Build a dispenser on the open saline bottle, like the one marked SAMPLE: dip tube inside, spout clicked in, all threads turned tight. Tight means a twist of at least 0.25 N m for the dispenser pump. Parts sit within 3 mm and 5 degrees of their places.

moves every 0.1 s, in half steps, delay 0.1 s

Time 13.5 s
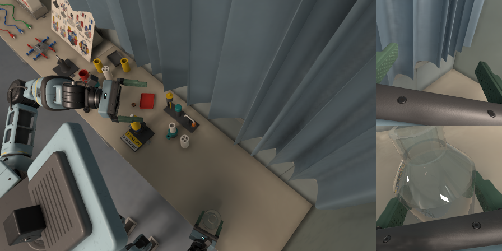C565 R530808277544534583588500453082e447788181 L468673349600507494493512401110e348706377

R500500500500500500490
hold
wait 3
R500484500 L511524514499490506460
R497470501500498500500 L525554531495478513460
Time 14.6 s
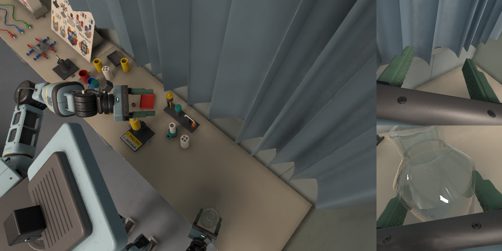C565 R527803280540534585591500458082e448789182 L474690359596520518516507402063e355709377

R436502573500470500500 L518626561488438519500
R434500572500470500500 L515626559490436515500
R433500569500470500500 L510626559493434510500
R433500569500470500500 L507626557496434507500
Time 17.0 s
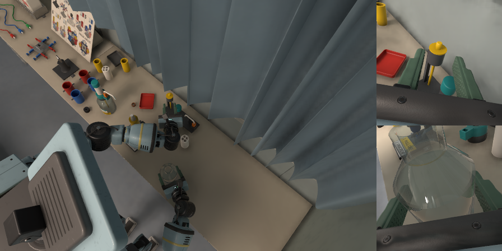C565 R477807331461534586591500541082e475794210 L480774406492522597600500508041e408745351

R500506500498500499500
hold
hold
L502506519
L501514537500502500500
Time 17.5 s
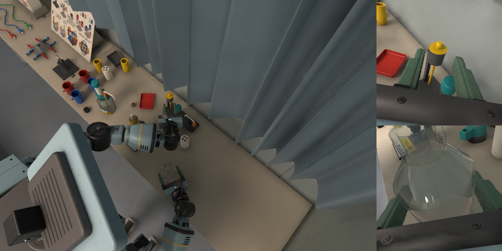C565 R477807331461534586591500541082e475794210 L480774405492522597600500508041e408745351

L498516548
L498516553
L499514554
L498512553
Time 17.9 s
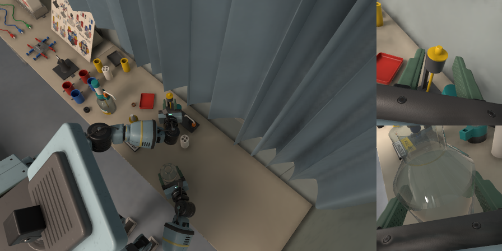C565 R477807331461534586591500541082e475794210 L480778415493522597600500507041e410745349

L498510548
L499508542
L501504525
hold
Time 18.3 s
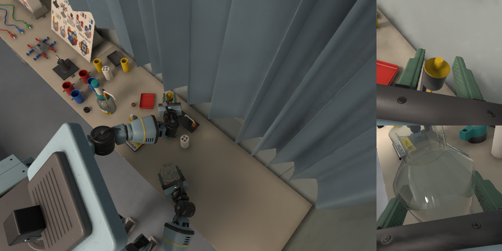C565 R477807331461533586591500541082e475794210 L479780425493522597600500507041e414744345

hold
L500500500498500499460
hold
hold
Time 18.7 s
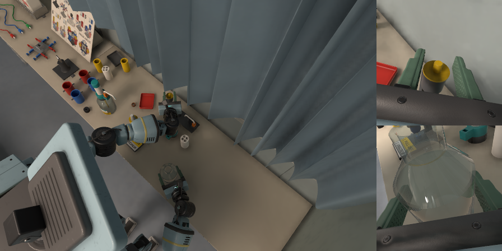C565 R477807331461533586591500541082e475795210 L479780426493522597600500507035e415744345

L500502500
hold
hold
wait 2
L499478497504500497500
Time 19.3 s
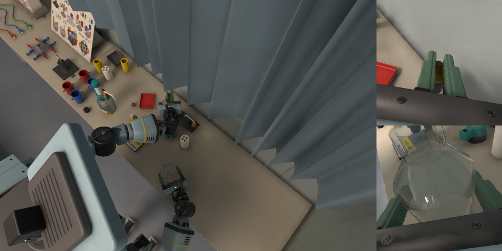C565 R477807331461533586591500541082e475794210 L479780426493523597600500507011e415744345

L496454495511500492500
L488436487520500483500
L478434477528500476500
L473436470529500474500e453494543
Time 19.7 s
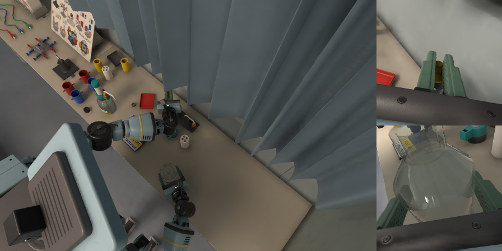C565 R477807331461533586591500541082e475794210 L478772425494515599599493507011e408743352

L471442469528500476500e460492534
L474452471523500482500
L479464476515498488500
L481466479511498492500
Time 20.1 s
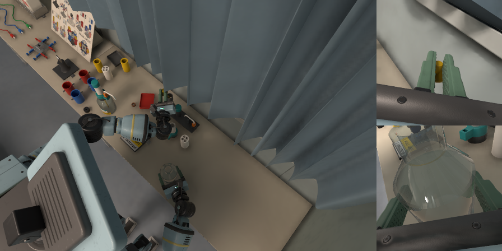C565 R477807331461533586591500541082e475794210 L472760418496497600597475503011e399742359

L482466482508500493500
L482468482507500495500
L484466483505500496500
L486462484504500497500
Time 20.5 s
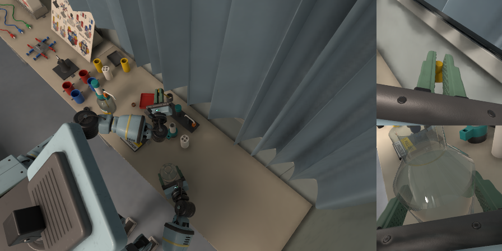C565 R477807331461533586591500541082e475794210 L468752414495490599595470502011e395741363

L483458485501502498500
L470454489497516501500
L457448492495532504500
L453458492492548507500e372458553
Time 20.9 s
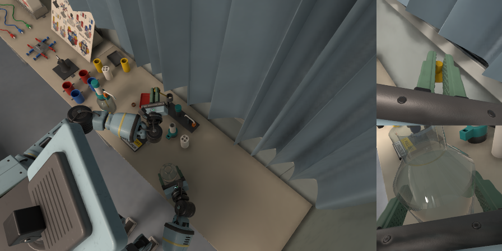C565 R477807331461533586591500541082e474794210 L463743410500490599595469496011e387737368

L457476487491558509500e356458543
L464490477492562512500e354462526
L471498465494564512500e359466511
L480500452495566513500e370468499
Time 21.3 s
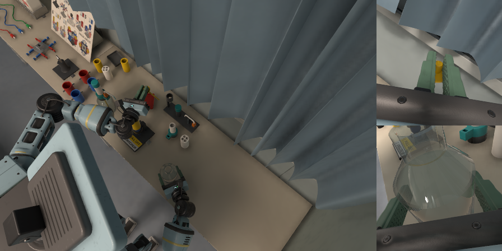C565 R477807331461533586591500541082e475794210 L454737407540497592588474461011e358728376

L484508440495566513500e382470489
L489508429498566513500
L492508419500566513500
L496510408502566514500
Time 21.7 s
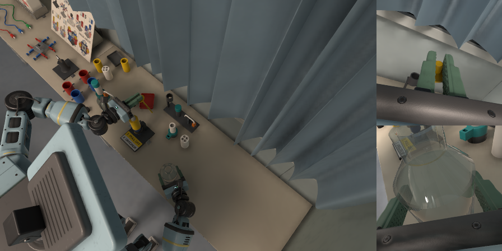C565 R477807331461533586591500541082e475794210 L450737394577504563563480425011e333722374

L499510396504566513500
L503510385507566513500
L507510378508566511500
L508510369509564509500
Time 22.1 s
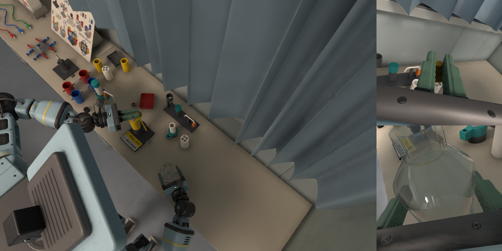C565 R477807331461534586591500541082e475794210 L450739372597512521522487403011e321719370

L511510364510562507500
L514510363510560507500
L513510370511558505500
L506510386510550503500
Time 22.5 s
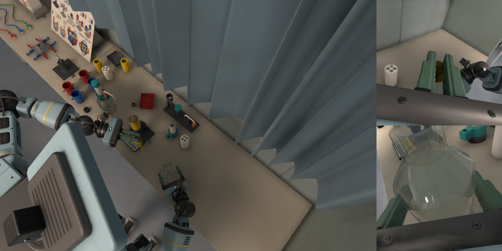C565 R477807331461533586591500541082e475794210 L453741343596518477477494403011e326716372

L501512411508540502500
L489512443506526501500
L481512470502516501500
L484508487
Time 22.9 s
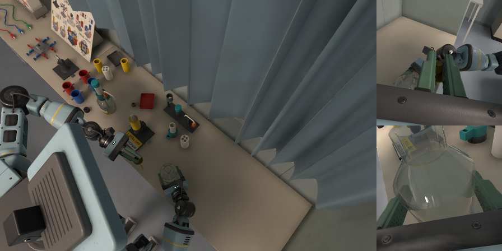C565 R477807331461533586591500541082e474794210 L453744323584522451450500414011e335714375

L495504497500502500500
hold
hold
hold
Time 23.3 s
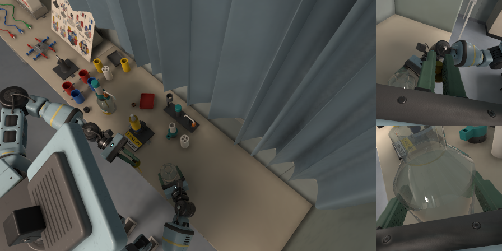C565 R477807331461533586591500541082e475794210 L451745321582522448447500415011e334715375

hold
hold
L501500503
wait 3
L529500504500498500500
L560500506500496500500
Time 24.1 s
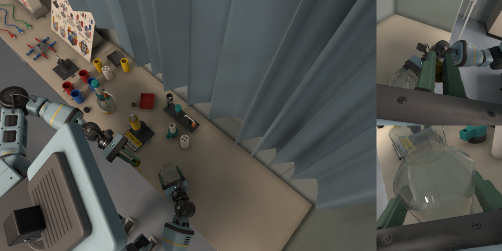C565 R477807331461533586591500541082e475794210 L451745322583522448447500415011e334715375

L586500508500496500500
L596500511501494498500
L594500510501494498500
L583502509500494500500
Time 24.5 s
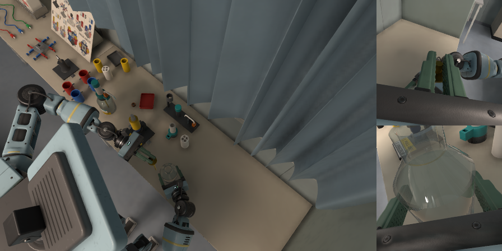C565 R477807331461533586591500541082e474794210 L470745323584522451449500414011e350716377

L560508506
L534518504500496500500
L513540505
L504562502
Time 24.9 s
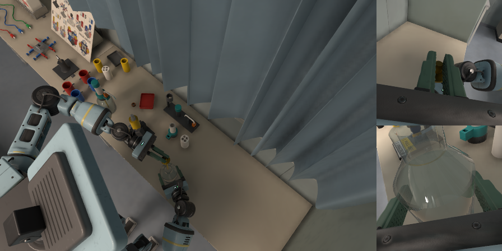C565 R477807331461533586591500541082e474794210 L481748325586522453452500412011e363717377

L500578500
L498582499
L497584501
L499580502502500501500
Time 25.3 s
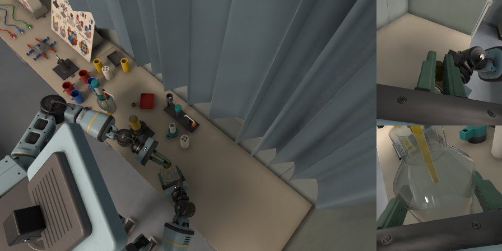C565 R477807331461533586591500541082e474794210 L481764325586522453452500412011e363732375

L500564500
L500544500
L500530500
L500524500
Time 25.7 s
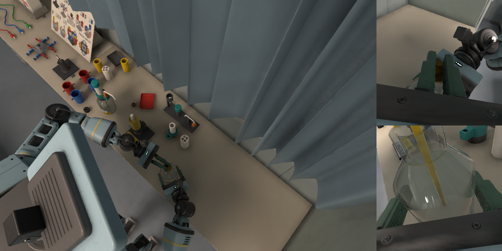C565 R477807331461533586591500541082e475794210 L481777325586522454452501412011e362743372

L500522500
L500520500
L500512500
hold
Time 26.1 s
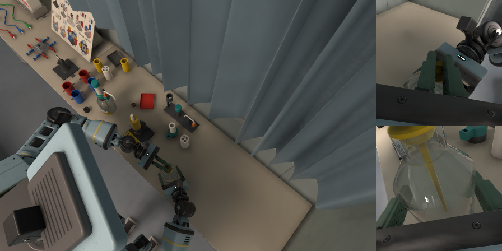C565 R477807331461533586591500541082e475794210 L481780325586522454452501412011e362748370

hold
L500506500500500500529
hold
L500502500
hold
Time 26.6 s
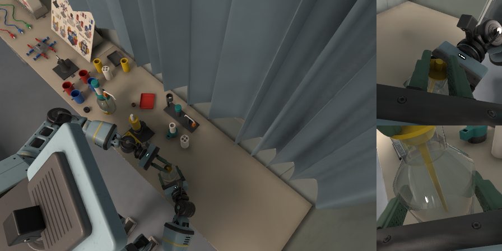C565 R477807331461534586591500541082e475794210 L481781325586522454452501412031e362749369

hold
hold
L490498506
L471492517
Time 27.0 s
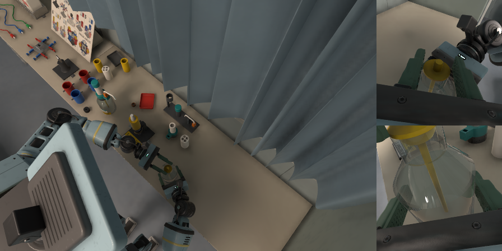C565 R477807331461534586591500541082e475794210 L481781325586522454452501412040e362748369

L446488531501498503518
L423490541501492507500
L423504546502478514500
L441526544503462524500
